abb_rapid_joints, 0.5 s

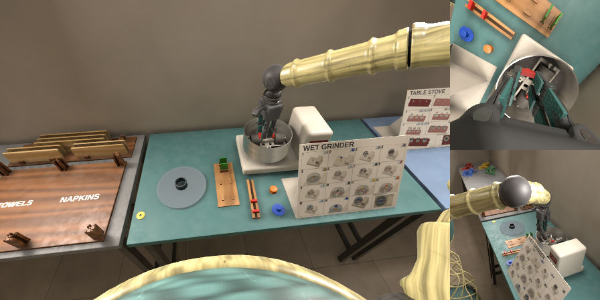R joints 123 42 43 105 -70 -62 -56, 734 -244 1064, 0 1 -100, 97 25 0, 25. Torso joints 765. Base. Camera 130 -10 1614, 68 -8 -72, -12 -99 0
MoveAbsJ [122.8,41.6,42.7,105.5,-70.1,-61.6,-56.0], vmax, fine, tool0;
g_MoveTo 24.8;
Set_torso [765.4];
Set_base [0.0,0.0,0.0];

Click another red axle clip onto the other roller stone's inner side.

MoveAbsJ [118.7,38.7,41.0,96.2,-68.1,-59.6,-46.9], vmax, fine, tool0;
g_MoveTo 0.0;
Set_base [-0.1,0.0,0.0];
